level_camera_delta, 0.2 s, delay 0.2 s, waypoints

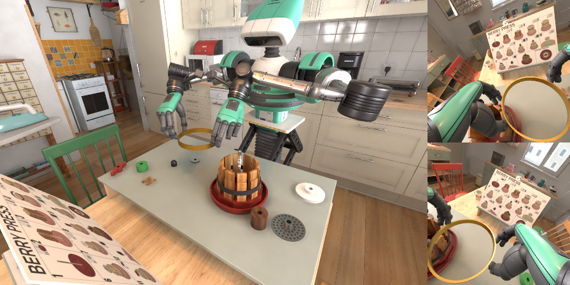R -128 282 638, 22 97 -13, -51 0 -86, 41, tips 15 19 124, 24 75 126, 6 75 125, -10 40 66, -21 39 59. L 8 284 579, -25 97 7, 26 0 97, 38, tips 13 -20 124, 24 -75 125, 6 -72 125, -10 -40 65, -21 -39 59. Base. Camera 595, -1 45 89, 100 3 0

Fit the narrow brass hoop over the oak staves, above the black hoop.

R593495471500508500499t502501500i500499500m501500501r500500500l500500500 L580497454501509501492t502495499i500504499m500502499r500500496l501500496 B500500500
